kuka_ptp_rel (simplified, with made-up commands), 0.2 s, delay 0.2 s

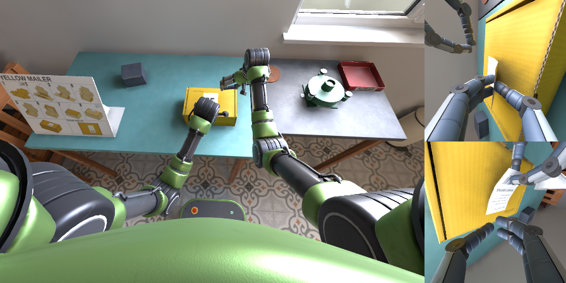R joints -9 33 83 1 -98 -87, 688 -25 932, 15 69 -70, -28 71 65, 3, tips 0 -11 146, 12 9 146, -12 9 147. L joints -26 7 111 -9 -100 24, 602 40 903, 86 0 -50, -50 0 -86, 0, tips 0 5 145, 12 -7 147, -12 -8 146. Torso joints 576. Base. Camera 95 3 1560, 43 2 -90, 5 -100 0

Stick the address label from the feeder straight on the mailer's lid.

R: PTP_REL {A1 -3.52, A2 0.53, A3 -2.97, A4 -1.26, A5 2.65, A6 2.84}
R: GRIP(3.3)
